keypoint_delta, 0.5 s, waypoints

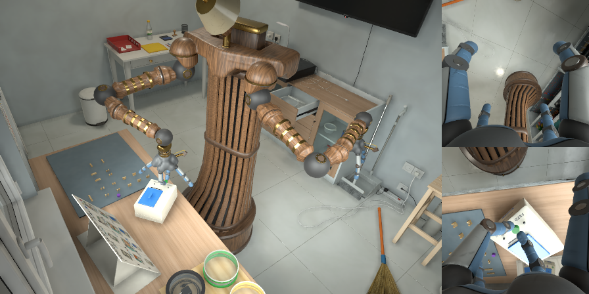R -221 1149 1165, -3 100 2, -25 1 -97, 15, tips 0 -17 179, 140 0 163, 0 18 179, -140 0 162. L 750 1068 1276, 0 100 0, 23 0 -97, 195, tips 0 110 179, 110 0 179, 0 -110 179, -110 0 179. Base. Camera 1279, 4 62 79, 100 -6 0

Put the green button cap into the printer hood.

R513512483497500485505499514t500501499i500500499m500497499r500500500 L500500500 B500500500
